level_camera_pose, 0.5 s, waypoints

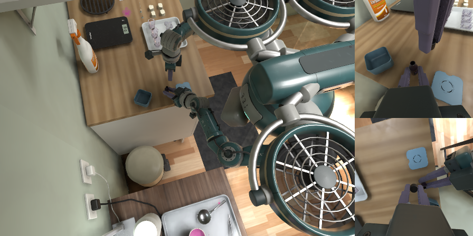R 12 842 504, 1 100 1, -4 1 -100, 17. L 2 916 467, -53 64 56, 73 0 68, 17. Camera 954, 5 94 35, 100 -5 0
R503711376501600501496501400017 L500729367447564556573500568017

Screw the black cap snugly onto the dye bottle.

R500714368500600501511501401000 L500728367447564556573500568000
